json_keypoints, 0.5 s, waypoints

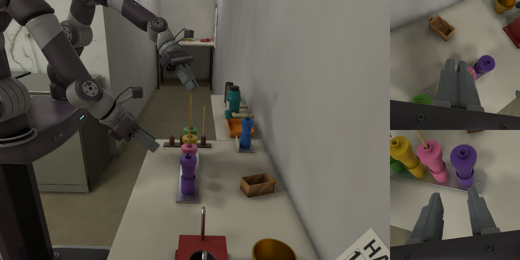R 453 -188 179, 65 27 -71, 38 -93 0, 34. L 561 -28 305, 53 -45 -71, -64 -77 1, 4. Base. Camera 581 -889 519, -1 92 -39, 100 2 2
{"right": {"points": [374.8, -219.6, 263.8, 442.9, -162.5, 178.7, 463.6, -212.8, 178.9]}, "left": {"points": [496.6, 26.1, 390.8, 552.9, -37.6, 305.1, 568.4, -19.0, 305.0]}, "base": [0.0, 0.0, 0.000]}

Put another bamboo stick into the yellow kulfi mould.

{"right": {"points": [374.9, -219.7, 263.8, 443.0, -162.6, 178.7, 463.7, -212.9, 178.8]}, "left": {"points": [496.5, 26.5, 315.4, 554.1, -35.5, 229.8, 566.9, -20.2, 229.6]}}
